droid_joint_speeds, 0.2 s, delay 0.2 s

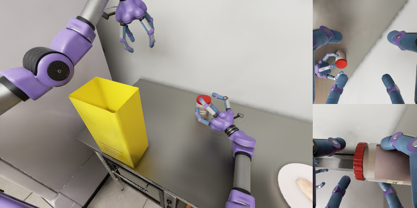R joints 16 29 69 -67 59 -70, 752 -351 115, 76 64 12, -39 60 -70, 99, tips 0 -60 179, 57 -5 179, -3 59 180, -58 0 180. L joints 92 -18 35 63 -147 -39, 775 4 429, 21 -13 -97, 47 88 -2, 116, tips 0 68 179, 67 0 179, 0 -67 179, -67 0 179. Camera 110 -279 668, 70 24 -67, 28 -96 -6

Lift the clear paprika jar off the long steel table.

[0.00, 0.00, 0.00, 0.00, 0.00, 0.00, 0.45, 0.000, -0.086, -0.015, 0.000, 0.000, 0.000, 0.000, 0.000, 0.000, -0.053, 0.000, -0.003, 0.00, 0.00, 0.00, 0.00, 0.00, 0.00, 0.41, 0.000, 0.000, 0.000, 0.000, 0.000, 0.000, 0.000, 0.000, 0.000, 0.000, 0.000, 0.000]
